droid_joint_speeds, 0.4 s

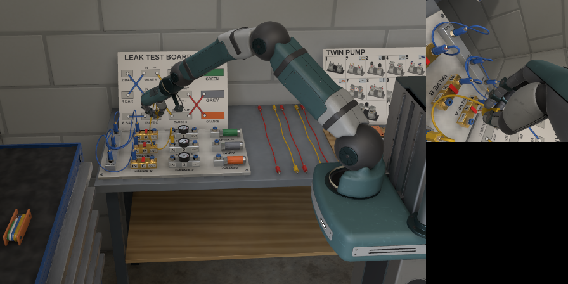R joints 44 48 78 9 -44, 571 -516 976, -10 -48 -87, 98 -18 -2, 4, tips 15 36 124, 24 53 125, 6 57 125. Torso joints 661. Base. Camera 478 1038 1797, -5 -85 -52, -100 6 0

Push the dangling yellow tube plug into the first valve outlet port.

[0.13, 0.59, -1.09, 0.51, 0.04, 1.00, 0.000, 0.000, 0.000, 0.000, 0.000, 0.000, 0.000, 0.000, 0.000, 0.000, 0.000, 0.000, 0.000]
